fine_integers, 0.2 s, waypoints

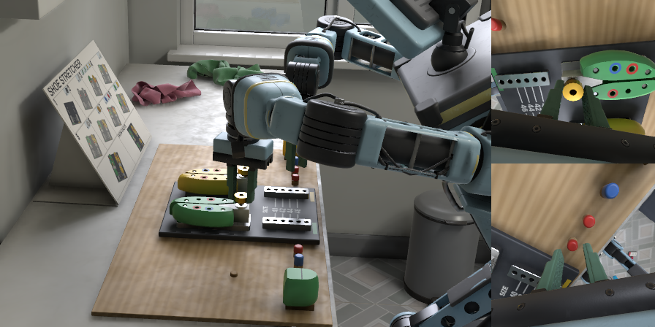R 418 -169 62, 0 0 -100, -71 -71 0, 30. L 536 77 93, 0 -1 -100, 95 -30 0, 29. Base. Camera 485 1466 757, 3 -92 -39, -100 -5 3
41836,-16940,6231,28992,-12018,36,3046,53552,7687,9347,25313,18534,-50,2867,0,0,0

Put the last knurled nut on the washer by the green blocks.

41846,-16942,6223,28991,-12017,32,3046,53546,7689,9155,29257,11355,-66,24,2,-2,0
